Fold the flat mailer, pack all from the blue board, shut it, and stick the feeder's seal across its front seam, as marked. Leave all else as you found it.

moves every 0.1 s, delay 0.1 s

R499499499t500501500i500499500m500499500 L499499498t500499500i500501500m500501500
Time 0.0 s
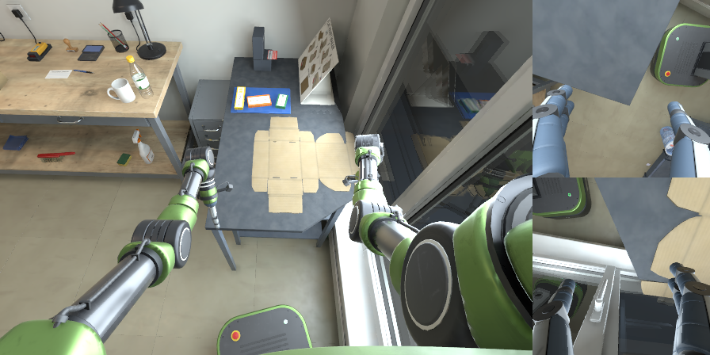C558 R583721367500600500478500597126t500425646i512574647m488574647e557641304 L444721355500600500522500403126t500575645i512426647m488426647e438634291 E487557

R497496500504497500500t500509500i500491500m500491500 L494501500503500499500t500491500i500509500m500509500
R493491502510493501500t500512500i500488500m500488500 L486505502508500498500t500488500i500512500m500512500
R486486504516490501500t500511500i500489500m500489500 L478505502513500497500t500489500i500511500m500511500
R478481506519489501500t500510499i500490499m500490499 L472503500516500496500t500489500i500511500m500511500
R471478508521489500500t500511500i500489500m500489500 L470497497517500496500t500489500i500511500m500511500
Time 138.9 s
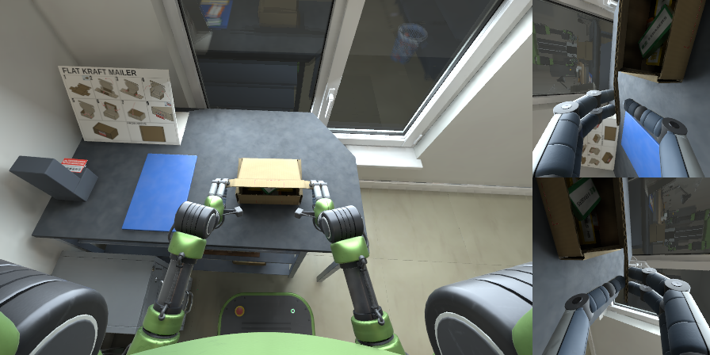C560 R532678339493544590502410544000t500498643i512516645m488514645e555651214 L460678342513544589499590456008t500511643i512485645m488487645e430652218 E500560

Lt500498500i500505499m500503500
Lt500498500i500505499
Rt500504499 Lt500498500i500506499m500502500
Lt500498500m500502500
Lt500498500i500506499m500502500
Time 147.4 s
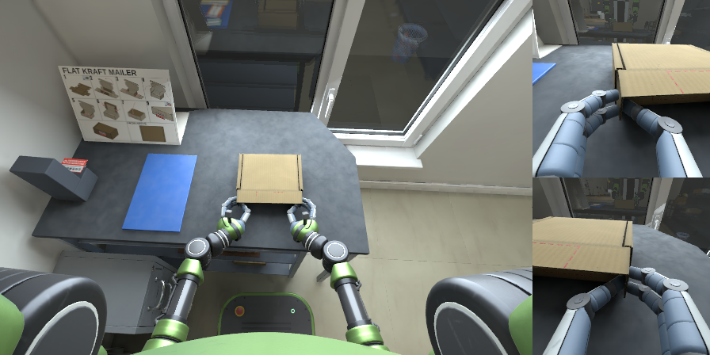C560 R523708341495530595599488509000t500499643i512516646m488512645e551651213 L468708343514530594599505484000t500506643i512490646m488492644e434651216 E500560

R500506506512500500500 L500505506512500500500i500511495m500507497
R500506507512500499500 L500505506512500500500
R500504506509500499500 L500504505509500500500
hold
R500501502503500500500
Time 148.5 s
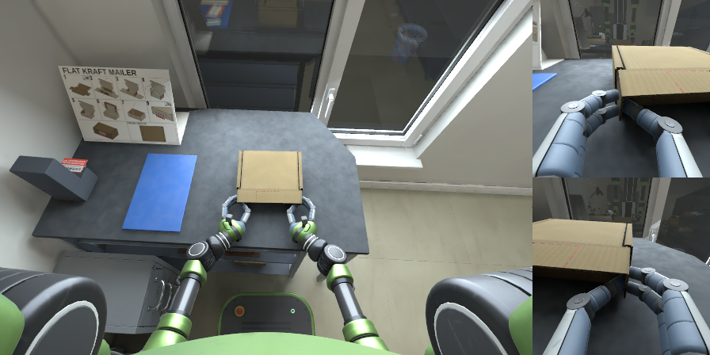C560 R523710343495515599599486507000t500499643i512516646m488512645e551652218 L468710345514515598599507485000t500506643i512490646m488492644e435653221 E500560

R500505502 L500505502
R500506504 L500505503
R500505505 L500505504
R500505506 L501504505500500500500t500489494i500511495m500508497
R500504507 L501503506t500487493i500513494m500510496
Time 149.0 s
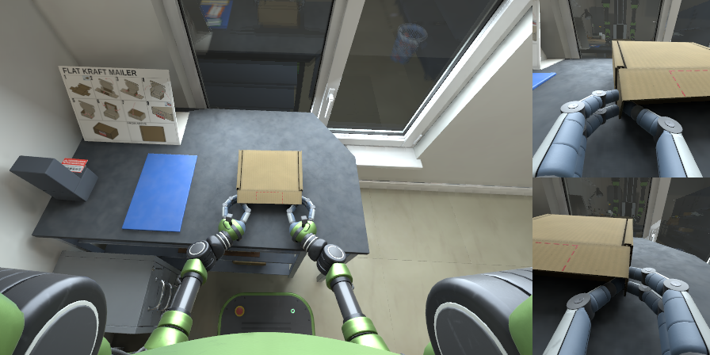C560 R523711344495515599599486507000t500499643i512516645m488512646e551653219 L468711346514515598599507485000t500506643i512490645m488492645e435653223 E500560

R500503508 L501503507t500485492i500515494m500512495
R500503507 L500503506t500484491i500515493m500513494
hold
hold
R500504502 L500503501
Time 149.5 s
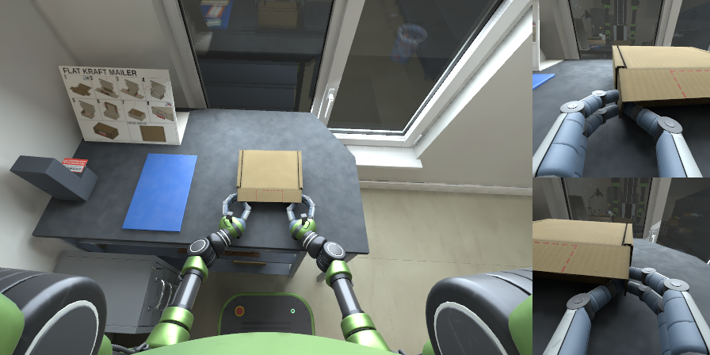C560 R523711346495514599599486507000t500499643i512516645m488512646e550653221 L468711348514514598599507485000t500506642i512490645m488492645e436654225 E500560

hold
Rm500484494
Rt500512493i500488495m500488495
Rt500504498i500496499m500496499
Rt500499500i500501500m500501500
Rt500498500i500502500m500502500
Rt500497500i500503500m500503500
Rt500496500i500503500m500504500
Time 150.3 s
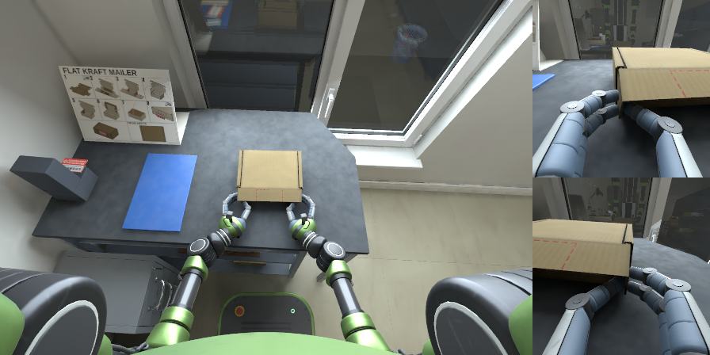C560 R523712346495515599599486507001t500497643i512518645m488514646e550653222 L468711348514514598599507485000t500506642i512490645m488492645e436654225 E500560

Rt500487501i500505501m500504500
Rt500488502m500502500
Rt500490502i500501501m500499500
Rt500495501i500498501m500499500
R500500499t500495501m500502500
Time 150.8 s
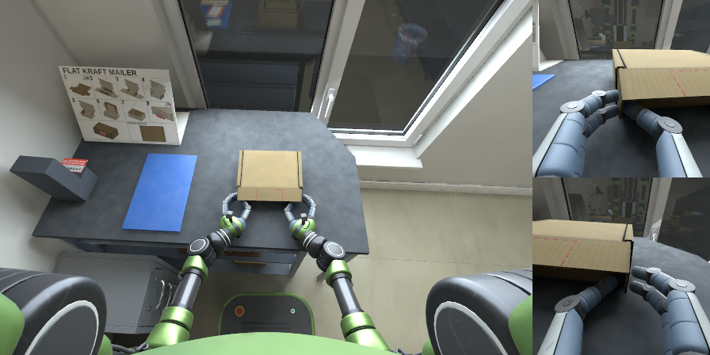C560 R523712346495515599599486507018t500485645i512523646m488518646e550653222 L468711348514514598599507485000t500506642i512490645m488492645e436654225 E500560

R500499490t500496500m500502500
R499498478t500495500i500501500m500504500
R499498464t500496500
R498495457t500496500i500503500m500504500
R495481462500497498500t500493500i500507500m500508500
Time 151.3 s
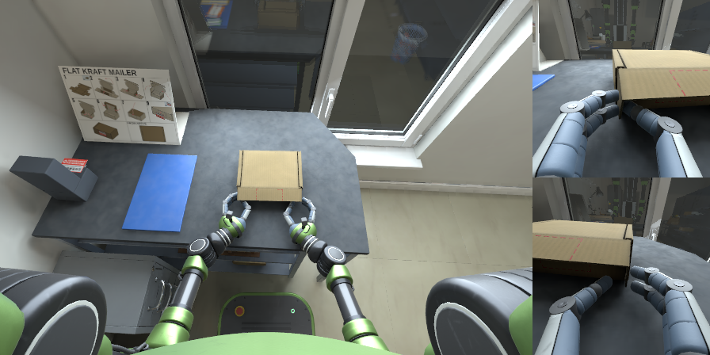C560 R523712341495515599599486507025t500478645i512521646m488520646e551652217 L468711348514514598599507485000t500506642i512490645m488492645e436654225 E500560

R490462476499494496500
R484447494498490495500m500505500
R481441510496486495500t500498500
R481445524492484492500
R484455536486482489500
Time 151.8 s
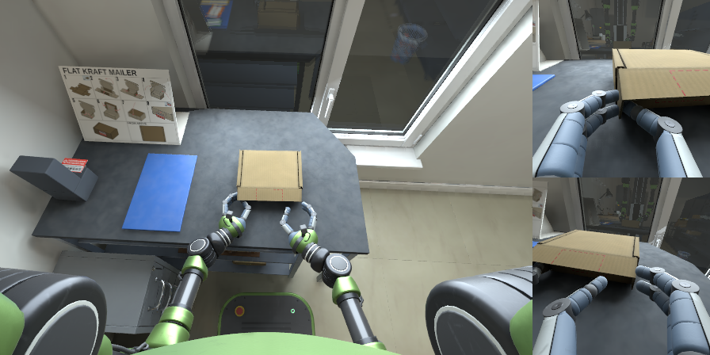C560 R518698333487517598597482516039t500471645i512528647m488528647e554647205 L468711349514514598599507485000t500506642i512490645m488492645e435654225 E500560

R487471546481480487500 Li500514494m500513494
R488484554478478488500
R488490559480476490500
R486489562484474493500
R486489565488471495500
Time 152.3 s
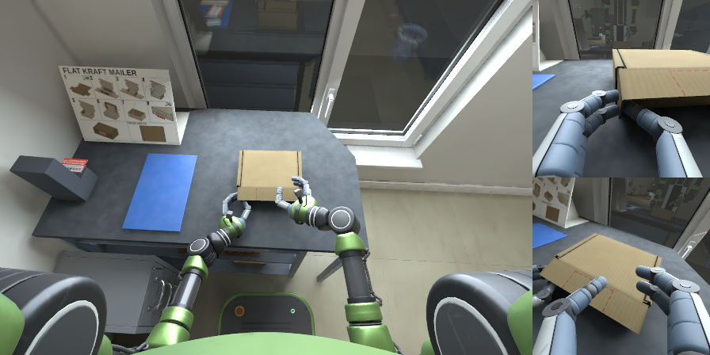C560 R511687350465540585586477546040t500471645i512528647m488528647e549654225 L468711348514514598599507485000t500506642i512490645m488492645e436654225 E500560

R488492566491469496500
R492506563493467497500
R496519555495468498500
R499527537496476499500
R500527520
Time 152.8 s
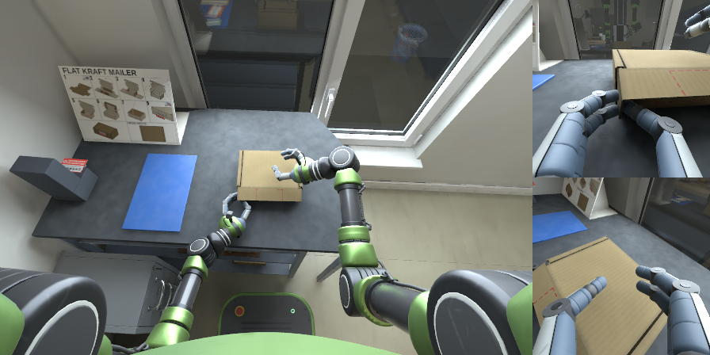C560 R506687373438552560559480578040t500471645i512528647m488528647e549653267 L468711348514514598599507485000t500506642i512490645m488492645e436654225 E500560

R500524506
R499519500
R500514499
R500511499
R500510499
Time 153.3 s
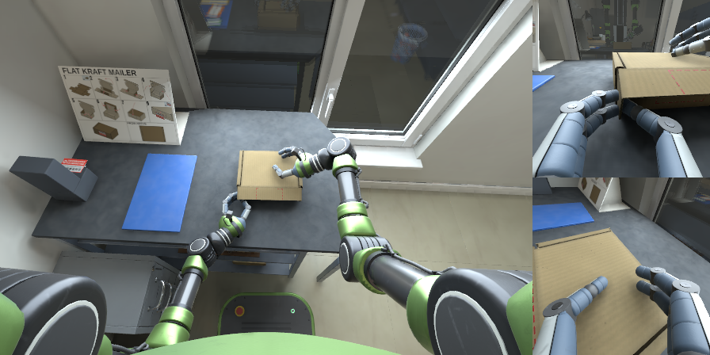C560 R506695378431552551549482585038t500473645i512528647m488528647e549649280 L468710349514514598599507485000t500506642i512490645m488492645e436654225 E500560

Rt500497501
hold
Rt500496501
Rt500495502
hold
Rt500494502
L500505500501500500500
Rt500493502 L500504503502500500500
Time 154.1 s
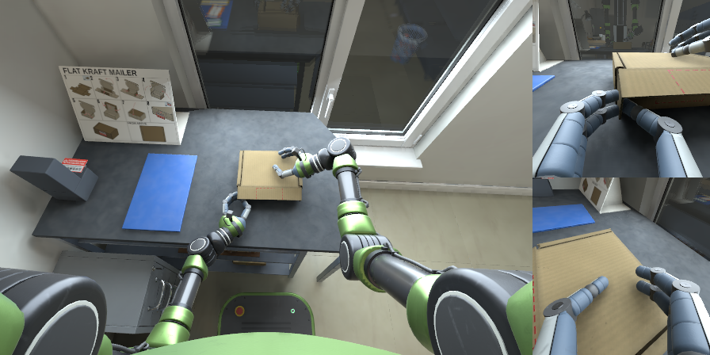C560 R506695379431552550549483585037t500473645i512528647m488528646e550648281 L468710349514514598599507485000t500506642i512490645m488492645e436654226 E500560

L500504505504500500500
Rt500492502 L500505507504500500500
L500505509505500500500
Rt500492502 L500505510505500500500t500488494i500511496m500510496
Rt500491502 Lt500496498i500504499m500504499
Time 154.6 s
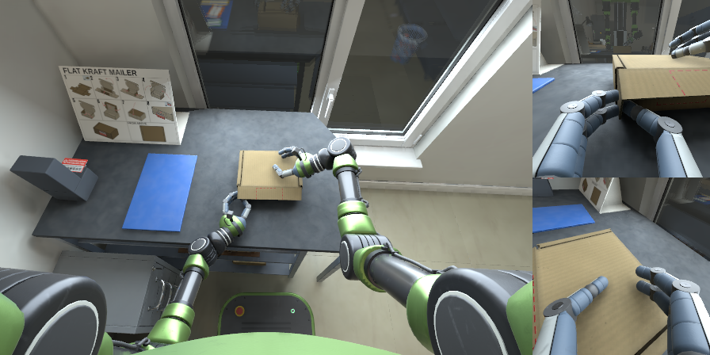C560 R506695379431552550549483585038t500473645i512528647m488528646e550648281 L468711350514509599599508485000t500506642i512490645m488492644e436654229 E500560

Lt500501500i500499500m500499500
Lt500502500i500498500m500498500
Rt500490502 Lt500503500i500496500m500497500
Lt500503500m500497500
Rt500490502
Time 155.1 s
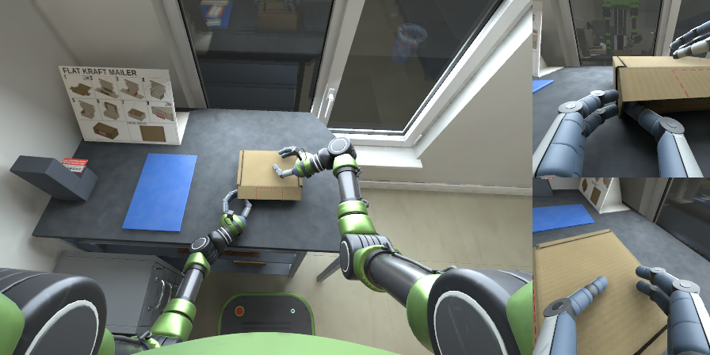C560 R506695379431552550549483585038t500472645i512528647m488528646e550648281 L468712352514506599599508486003t500509643i512488645m488490645e436655231 E500560

Lt500504501m500497500
Rt500490502 L500500498t500507502i500495501m500494501
L500499489t500508502m500494501
L500499478t500508502i500494501m500493501
L499499465t500507501i500495501m500494501
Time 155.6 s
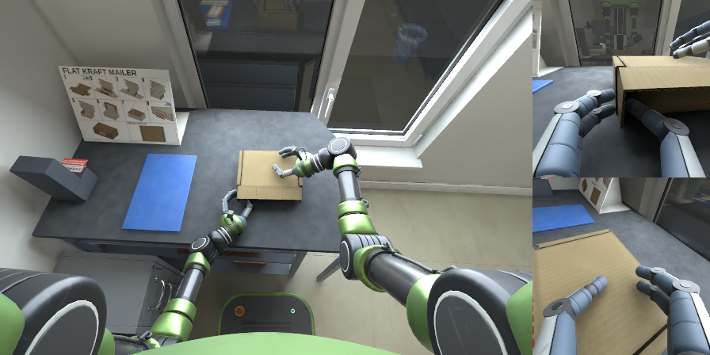C560 R506695379431551550549483585039t500472645i512528647m488528646e550648281 L468712351514506599599508485015t500516644i512483646m488484646e436655230 E500560

L500496457500501501500t500506501i500495501m500495501
Rt500490501 L505482457499504507500t500512500i500488500m500488500
L513467464499508514500t500514500i500486500m500485500
Rt500489501 L520457478499511522500t500512500
Rt500489502 L523457491499513528500m500493500
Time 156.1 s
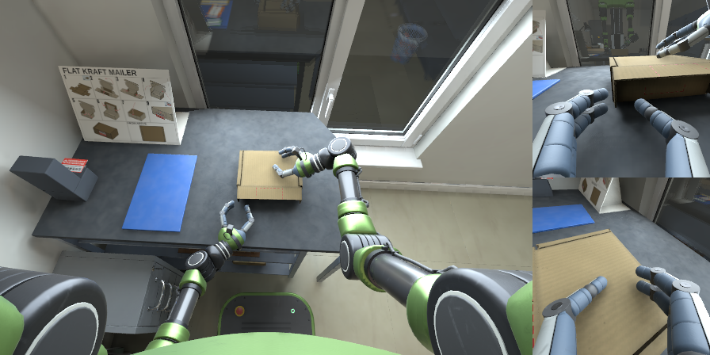C560 R506695379431551550549483585039t500471645i512528647m488528646e550648281 L470708337517508598597513482042t500530645i512471647m488471646e434651216 E500560

L523463501500513532500
L522469507501513534500
L522475510502512536500i500499500
L522478512502512536500
L521481513503512537500
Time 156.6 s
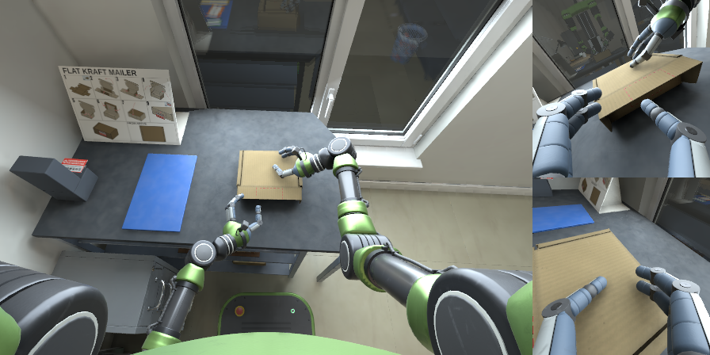C560 R506695379431551551549483585040t500471645i512528647m488528646e550648281 L479694335529517594580550466054t500537645i512465647m488465646e428649210 E500560

L521483514503511537500
L520486514503511537500
L519487515504510537500
L517490515504510537500
L516494515504509537500
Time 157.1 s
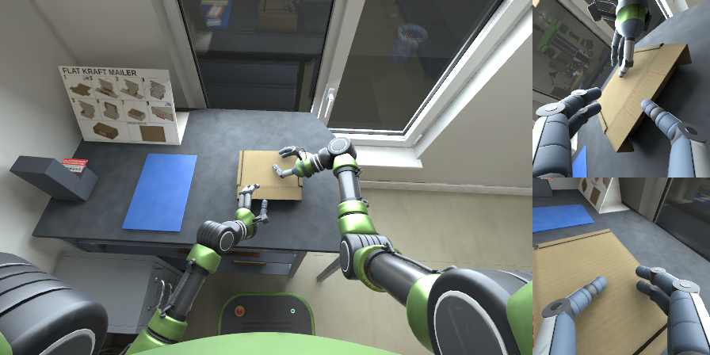C560 R506695379431552550549483585040t500471645i512528647m488528646e550648281 L488688340533529590541581459055t500537645i512465647m488465646e426652220 E500560

L514502515505509537500
L512512514506508535500
L508520511505506526500
L505524509
L502524508
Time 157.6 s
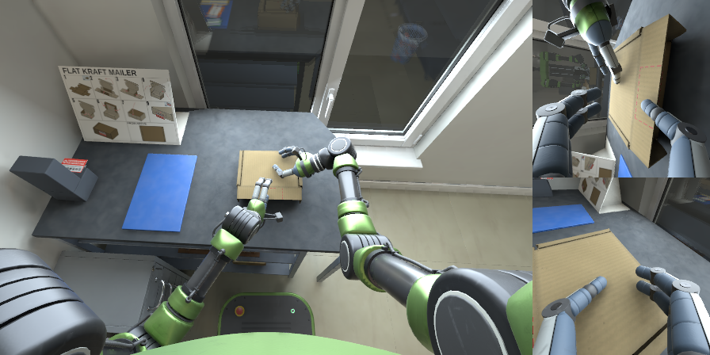C560 R506695379431551550549483585040t500471645i512528647m488528646e550648281 L493689345528536589495593463055t500537645i512465647m488465646e429655232 E500560

L500523509
L500521512t500504501
Rt500488503 L500519516t500507501
L500517519500500500500t500511502
L500514521t500513503
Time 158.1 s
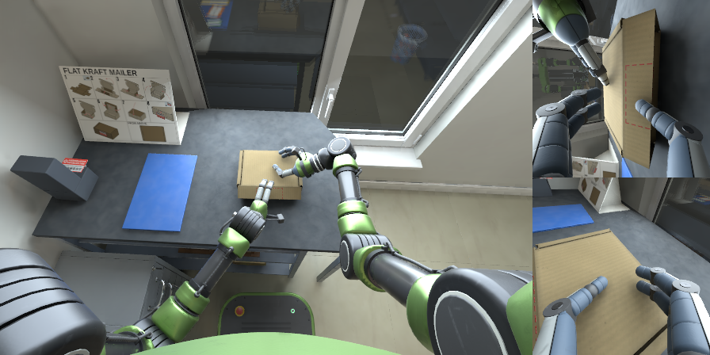C560 R506695379431551551550482585038t500472645i512528647m488528646e550648282 L494697349527537589489593464046t500528644i512465647m488465646e431655236 E500560

L500511523t500515503
L500508524t500516503
Rt500486501 L500505520t500514502
L500502512t500509501
L499501495t500505500
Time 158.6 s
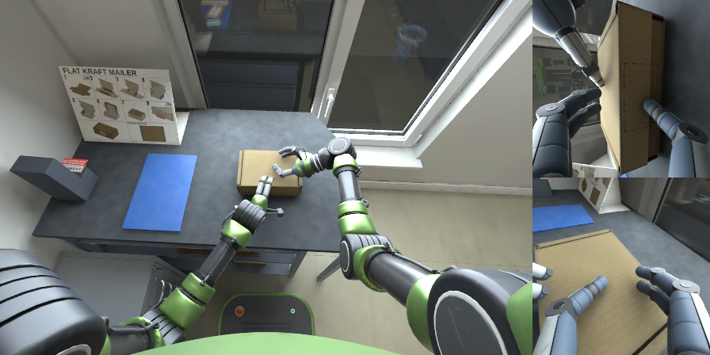C560 R506695379431551551549482585039t500472646i512528647m488528646e550648281 L494700355527538589489592464059t500541646i512465647m488465646e434656240 E500560

L498501482t500503500
Rt500486501 L493502470t500500501
L488500465t500494500
L488500471t500493499
Lt500494499
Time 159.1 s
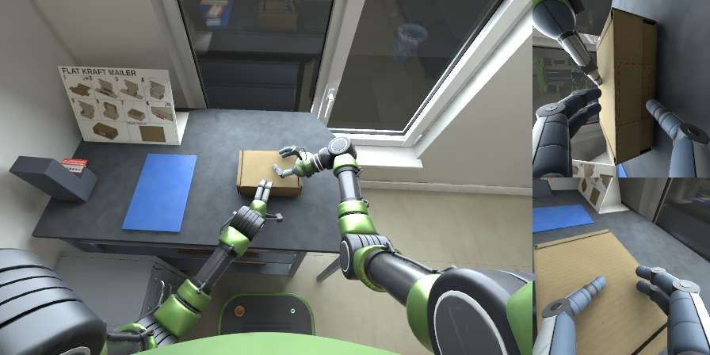C560 R506695379431551551549483585041t500470645i512528647m488528646e549648281 L493701348527538589489593464061t500543647i512465647m488465646e430655235 E500560

Lt500496499
Rt500488502
hold
hold
Rt500489502
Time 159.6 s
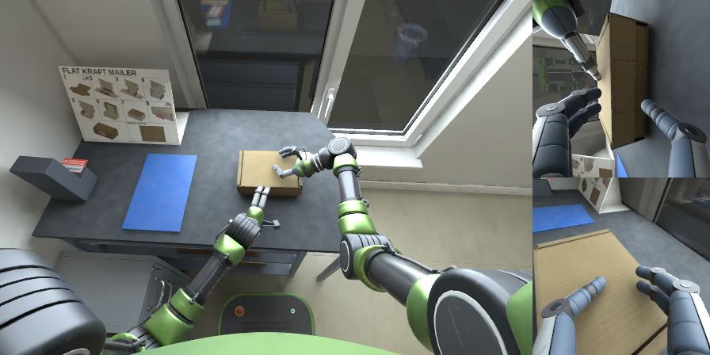C560 R506695379431551550549483585041t500470645i512528647m488528646e550648281 L491700344527537589489593464055t500537645i512465647m488465646e428654231 E500560

hold
L499501500
hold
Rt500489502
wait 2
L482491496499491501500t500492500i500508500m500508500
L464483493498483502500t500488500i500512500m500512500
L446480496497476503500t500488500i500512500m500512500
Rt500490502 L437482501498474504500t500488500i500512500m500512500
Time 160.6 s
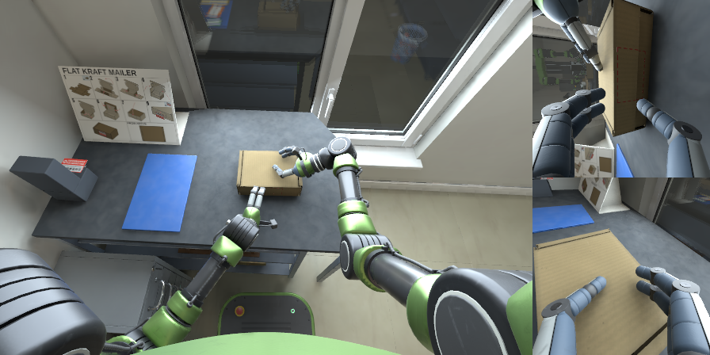C560 R506695379431551550549483585040t500470645i512528647m488528646e549648281 L485698343518539590492592462039t500529645i512472647m488473646e427654230 E500560

L432486507498474505500t500497499i500503499m500502499
L431489509498474505500t500490497i500508498m500508498
L430490510498475505500t500498500i500501500m500501500
L430491510498475505500t500492498i500507499m500507499
L429490509499475505500t500501502i500501501m500500501
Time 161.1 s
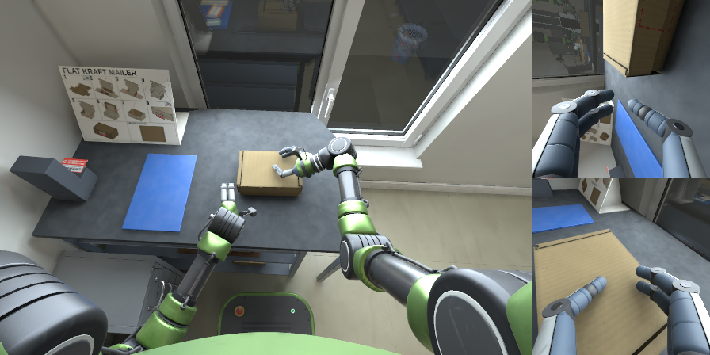C560 R506695379431551550549483585040t500471645i512528647m488528646e550648281 L458693346485541590500591458019t500518644i512482646m488481646e428654226 E500560

L429490509499475505500t500497499i500503499m500503499
L429489509499474505500t500489496i500509497m500509497
L430489509499474504500t500499500i500501500m500501500
L430488510499474504500t500495498i500505499m500504499
L430487511499474503500t500508503i500495502m500495502
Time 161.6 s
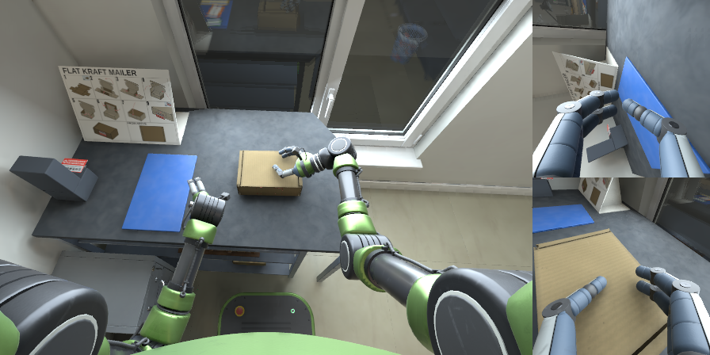C560 R506695379431551550549483585040t500471645i512528647m488528646e550648281 L431689349454541579509590458007t500511643i512488645m488487644e433654229 E500560

L430485513500474503500m500496502
L431484515501474502500t500506503
L432483518502474502500
L433481521503474502500
L434480525503475501500
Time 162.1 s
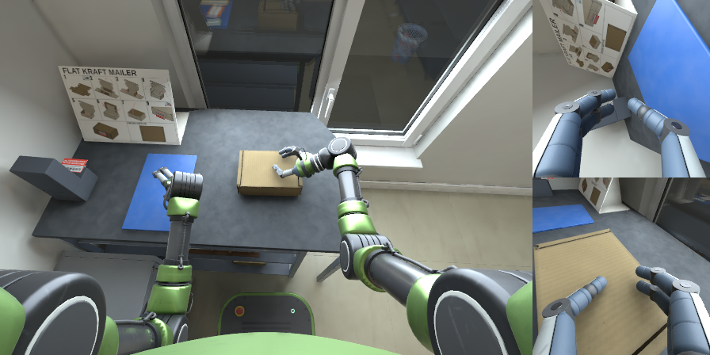C560 R506695379431552550549483585040t500471646i512528647m488528646e550648281 L404683354430539559519591463017t500518646i512484646m488483646e437656241 E500560

L435479528504476501500
L436478530504477500500
Rt500490502 L437478532505477501500
L438477533505478500500
L438477533505478500500
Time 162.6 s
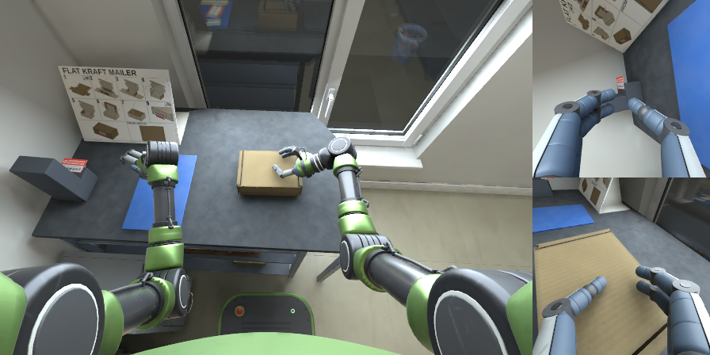C560 R506695379431552550549483585040t500471646i512528647m488528646e550648281 L379675365414536536528593476017t500518646i512484646m488483647e435654263 E500560

L438476533505479500500
L437476532505479500500
L437475530504479501500
L437474527504479500500
L443474523504480500500
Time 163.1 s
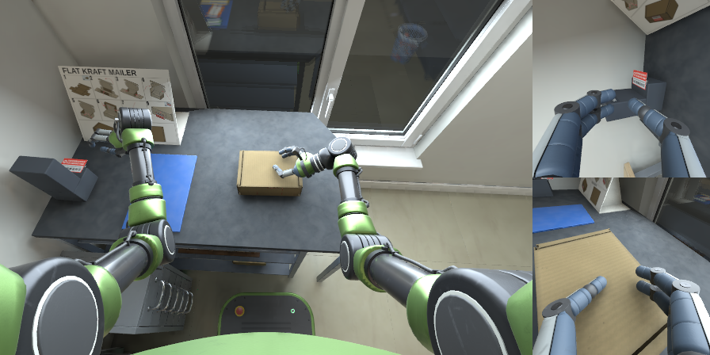C560 R506695378431552550549483585040t500471646i512528647m488528646e550648281 L355666377407533512533594491017t500518646i512484646m488483647e426645287 E500560

L450475518504481500500
L462479513503484499500
L472484509502487499500
L484490505
L492494502501495499500
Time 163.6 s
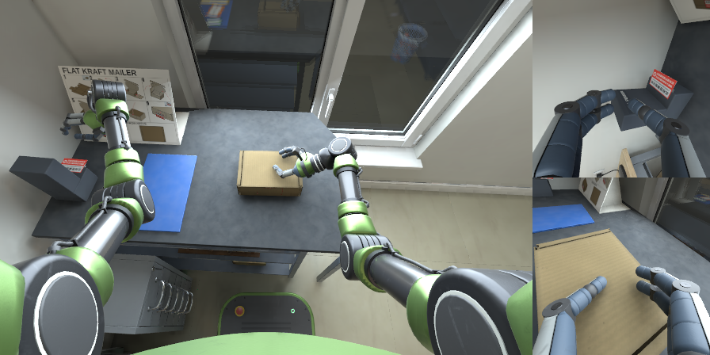C560 R507695378431552550549483585040t500471646i512528647m488528646e550648280 L338658382406534492534594502017t500518646i512484646m488483647e415630305 E500560

L497497501501498500500
hold
L500500500
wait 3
L501500500
hold
hold
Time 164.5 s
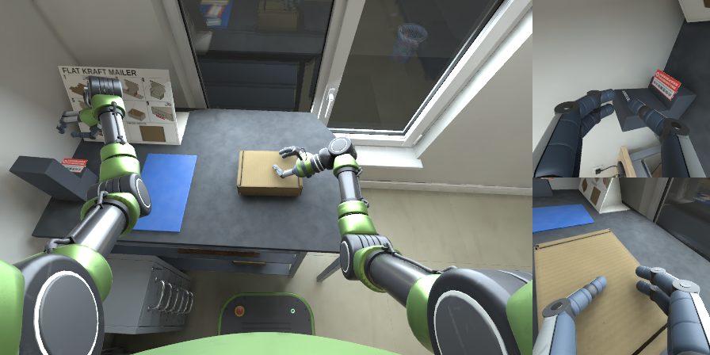C560 R507695378431552550549483585040t500471646i512528647m488528646e550648280 L336657383407534490534594504017t500518646i512484646m488483647e413627307 E500560

L501500500
L501502500
Re499506497 L501505500e500503501
Re499510496 L501509500e500507501
R499509497e499515496 L500512500e500512501
Re499518495 L500515500e500515501
Re499521495 L500518500e500518501
